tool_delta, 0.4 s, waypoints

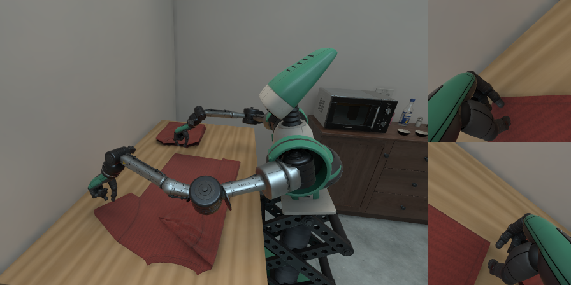R -160 566 1176, 1 100 0, -97 1 23, 10, tips 16 29 124, 16 65 124, 7 44 73, -10 40 65, -21 39 58. L -378 580 710, 12 99 -2, 97 -12 -23, 7, tips 15 -31 124, 16 -63 126, 6 -44 74, -10 -40 66, -22 -40 59. Base. Camera 1434, 2 42 91, 100 -4 0

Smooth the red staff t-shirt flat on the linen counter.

R507519508499500498503t499498501i499502501m500500502r500500501l500499501 L485476495509500498506t500504500i500496500m500500500r500500500l500500500
